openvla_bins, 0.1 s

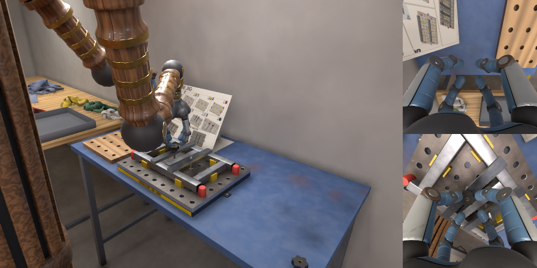R -109 24 1112, -1 92 39, 74 27 -62, 49, tips 0 -35 178, 33 -5 178, 5 34 178, -35 5 178. L -312 -196 1455, -1 92 39, 5 39 -92, 42, tips 0 31 179, 31 0 179, 0 -30 179, -31 0 179. Base. Camera 1454, 1 -92 -39

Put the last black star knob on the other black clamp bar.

138 133 116 129 116 123 70 128 128 128 128 128 128 128 128 128 129 126 128 128 128 128 128 128 128 55 128 128 128 128 128 128 128 128 128 128 128 128 128 128 128
